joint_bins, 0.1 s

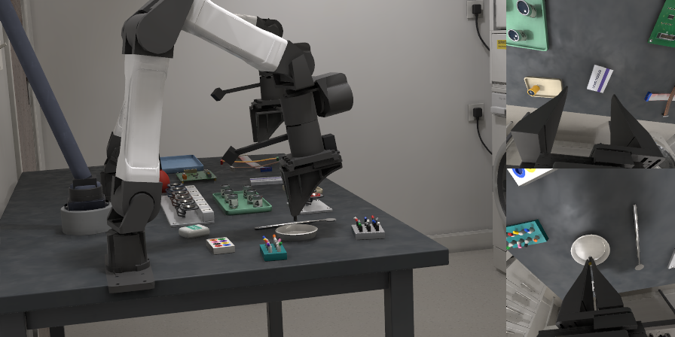R joints 14 9 109 52 93 18, 353 -223 52, 16 -1 -99, 7 100 0, 5. L joints 1 23 80 76 89 -2, 398 295 110, 3 -1 -100, 6 100 -1, 75. Camera 23 -1616 364, 18 97 -16, 98 -19 -5

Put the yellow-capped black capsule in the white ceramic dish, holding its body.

128 128 128 127 128 128 14 128 128 128 128 128 128 255
